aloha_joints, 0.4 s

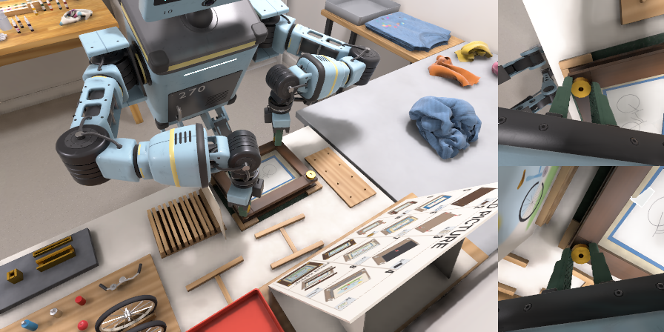R joints 124 26 -94 94 92 -87 -155, 528 -100 57, 0 0 -100, -68 73 1, 24. L joints 110 36 -78 133 86 -100 156, 359 121 58, 0 0 -100, 88 -48 0, 26. Torso joints 342. Base. Camera 903 -303 706, -57 33 -75, 52 86 -1
[1.912, 0.635, -1.370, 2.315, 1.498, -1.740, 2.730, 0.23, 2.158, 0.461, -1.634, 1.649, 1.605, -1.520, -2.703, 0.22, 0.342, 0.000, 0.000, 0.000]

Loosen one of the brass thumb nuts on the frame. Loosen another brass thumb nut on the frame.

[1.937, 0.638, -1.390, 2.318, 1.506, -1.723, 2.111, 0.37, 2.154, 0.463, -1.623, 1.650, 1.599, -1.527, -2.083, 0.36, 0.340, 0.000, 0.000, 0.000]
